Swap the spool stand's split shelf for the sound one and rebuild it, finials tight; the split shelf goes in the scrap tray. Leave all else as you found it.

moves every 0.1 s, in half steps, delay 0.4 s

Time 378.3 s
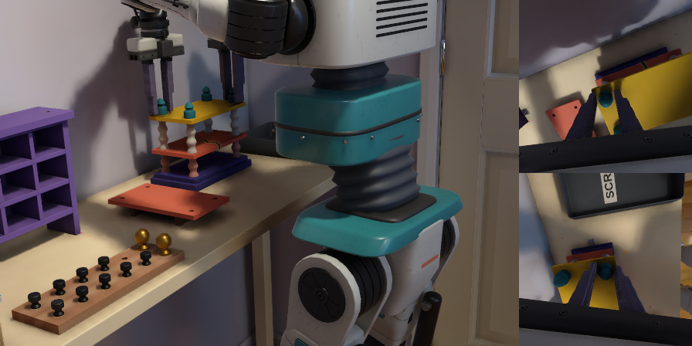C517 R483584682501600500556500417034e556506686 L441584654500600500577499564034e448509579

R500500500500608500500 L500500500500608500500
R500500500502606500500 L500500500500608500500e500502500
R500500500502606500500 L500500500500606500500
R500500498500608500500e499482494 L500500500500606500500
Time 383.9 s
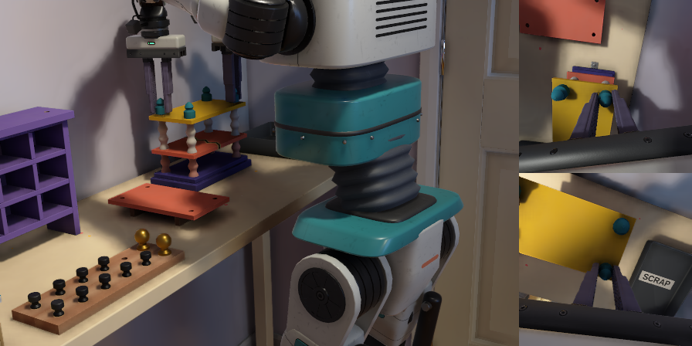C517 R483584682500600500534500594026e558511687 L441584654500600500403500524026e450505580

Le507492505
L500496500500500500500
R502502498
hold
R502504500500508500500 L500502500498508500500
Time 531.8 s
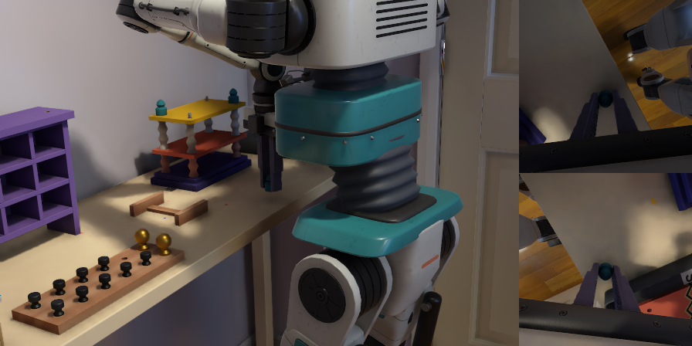C517 R533618670500600500456500590025e604532686 L504619617500600500567500426026e447517581

R438412522500432498500 L456444528498400498500
R428422526500430498500 L449450531500400500500
R417432529500430500500 L447454531500400502500
R411442530500430502500 L445456531500400500500e500468484
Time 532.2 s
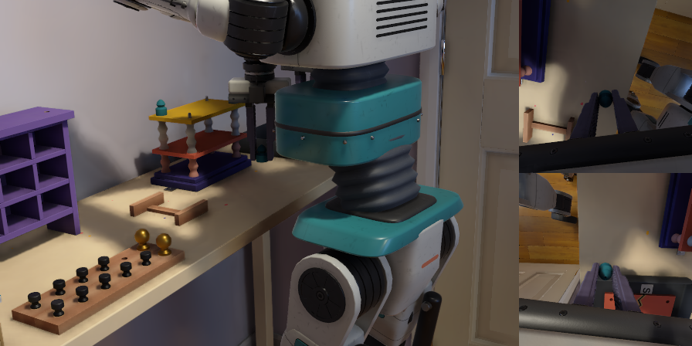C517 R527595672500600500417500556025e601526688 L499603619500600500600500493026e444507576

R405454533502430502500 L445458533500402500500
R400464535502430502500 L445458535500402500500
R398474537502430502500e405478485 L445458535500400502500
R396480538502432502500 L443456533500400502500
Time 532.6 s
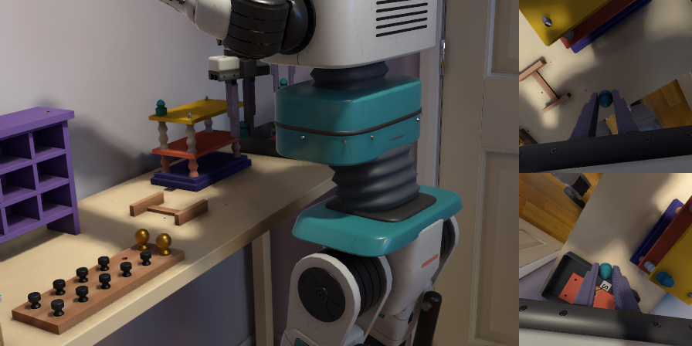C517 R512577677501600499400501506025e584520691 L488592626500600500576500565026e442501571

R396484538502432502500 L445456533502402500500e512472498
R404500535504436503500 L445462533502404500500e514476502
R421522530504444503500 L447468533500406502500e515486508
R446544523502450502500 L456490526500414502500e513496512
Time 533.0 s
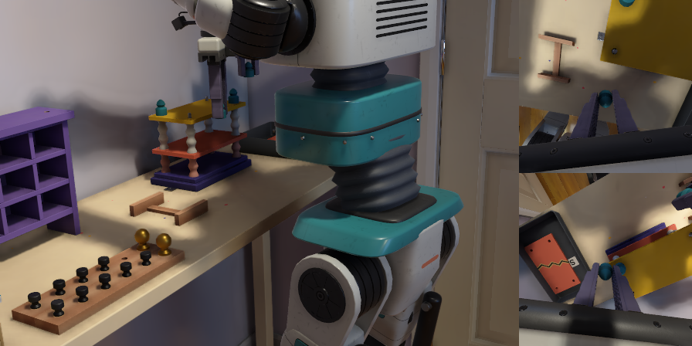C517 R490568684501600499411500454025e563516689 L475582633500600499510501600026e443495569

R470562516502454502500 L471524518500422500500e509506511
R486562510502466502500 L485540510502442500500
R495544503502484502500 L493534505502474502500
R500524502 L500522500
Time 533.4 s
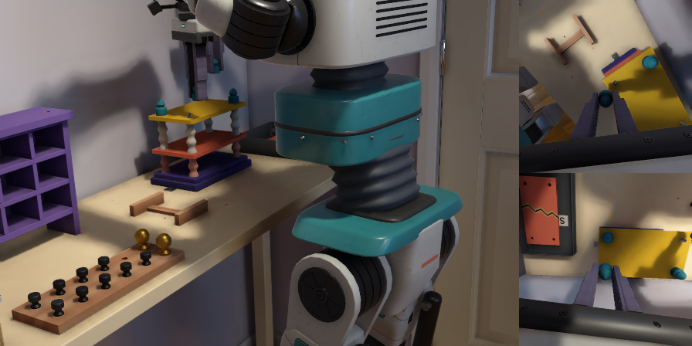C517 R469568691501600499443500418025e542514681 L463573641500600500439500579026e446491569

L502510498500500500500
hold
hold
hold
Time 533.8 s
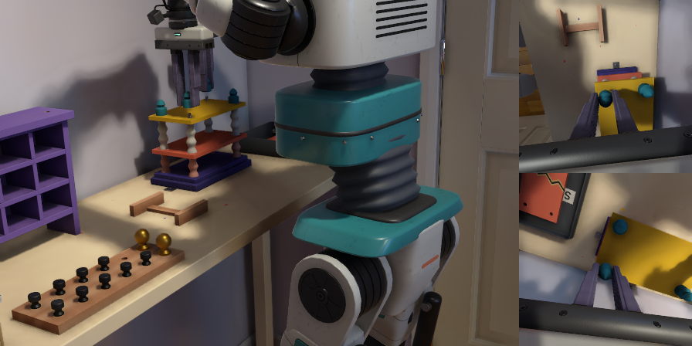C517 R465580693500600500465500406025e539520680 L458579643500600500412500547026e447493572

R500504498 L500502502
R500508498 L500506502
R500516500 L500516500
R500522500 L500522500
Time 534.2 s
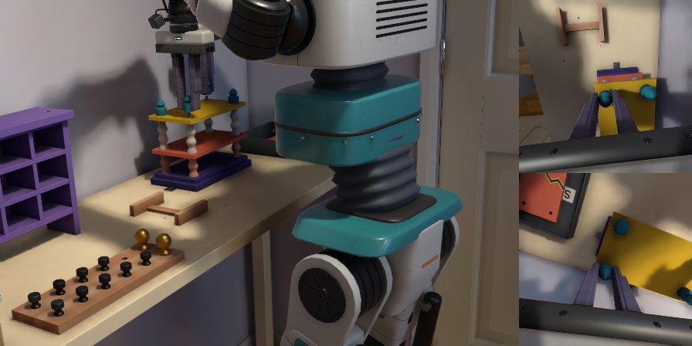C517 R465581693500600500465500406025e539520680 L459581643500600500412500547026e447493572

R500516500 L500516500
hold
hold
R500504500500546500500 L500502500500546500500
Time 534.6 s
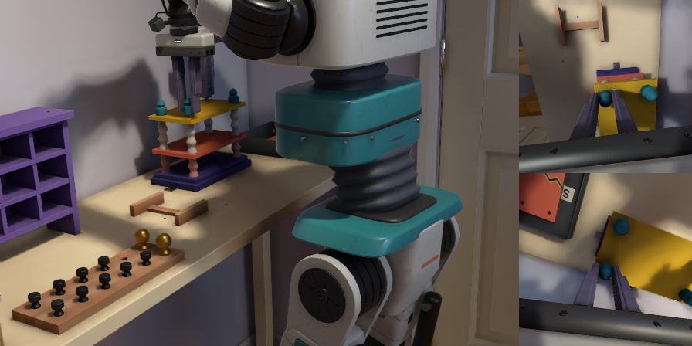C517 R465583693500600500465500406025e539521680 L459583643500600500412500547026e447494572

R500504500500592500500e498498498 L500502502500592500500e490516499
R500504500498606500500 L500502500500608500500
R500504500498608500500 L500502500500608500500e488518496
R500504500500608500500 L500502500500608500500
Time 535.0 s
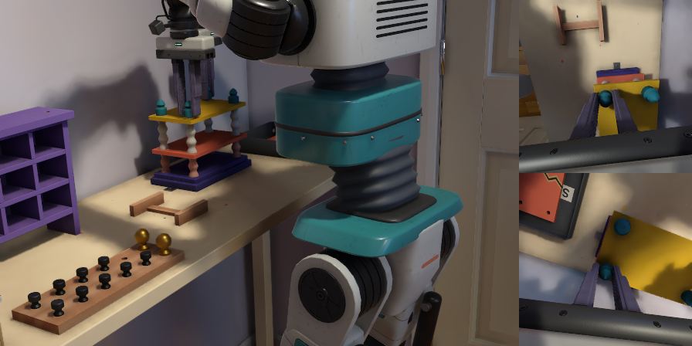C517 R465584693500600500460500408025e539522680 L459584643500600500414500551026e446495572

R500504500500608500500 L500502500500610500500e492516499
R500504500500610500500 L500502500500610500500
R500504500500610500500e500498500 L500502500500608500500e494512499
R500504500500610500500 L500502500500608500500
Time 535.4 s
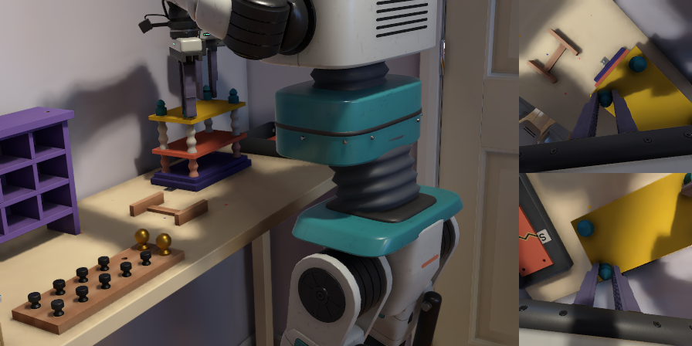C517 R465584693500600500406500465025e539522680 L459584643500600500478500598026e444499572

R500504500500608500500 L500502500500608500500
R500504500500608500500 L500502500500608500500
R500504500500610500500e500500500 L500502500500608500500e496512499
R500504500500610500500 L500502500500606500500
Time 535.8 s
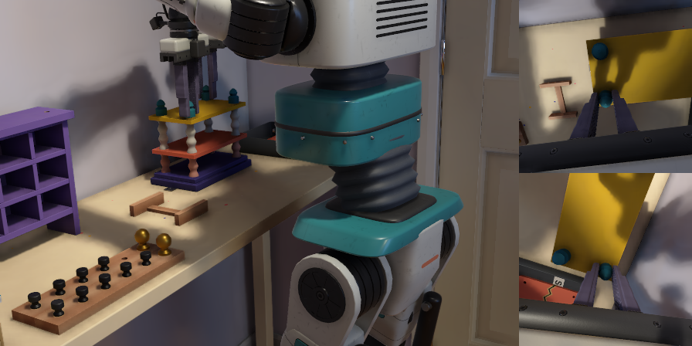C517 R465584693500600500411500545025e539522680 L459584643500600500558500582026e442502571

R500504500500608500500 L500502500500608500500
R500504500500608500500 L500502500500608500500e496510499
R500504500500610500500 L500502500500608500500
R500502500500610500500e500500502 L500502500500608500500
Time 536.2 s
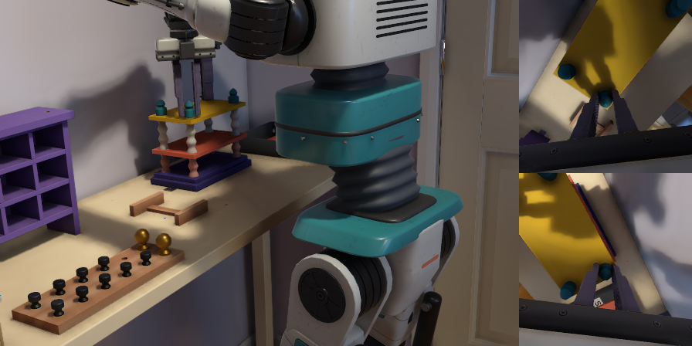C517 R465584693500600500473500596025e539523680 L459584643500600500599500513026e441506571

R500502500500608500500 L500502500500608500500
R500502500500608500500 L500502500500608500500e498510500
R500502500500608500500 L500502500500608500500
R500502500500608500500e502498500 L500502500500608500500e500506502
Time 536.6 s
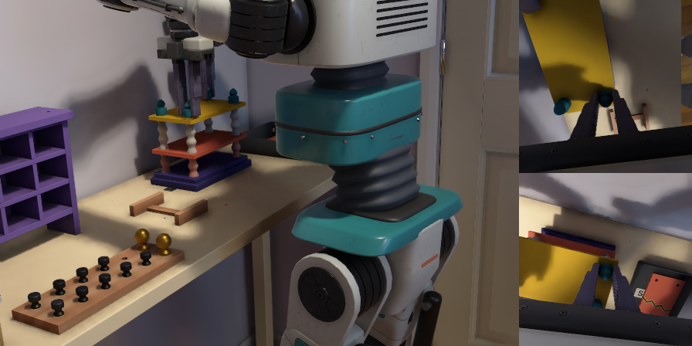C517 R465584693500600500553500585025e538523680 L459584643500600500576500435026e440509571

R500502500500608500500 L500502500500606500500
R500502500500608500500 L500502500500606500500
R500502500500608500500 L500502500500608500500e498504498
R500502500500608500500 L500502500500608500500
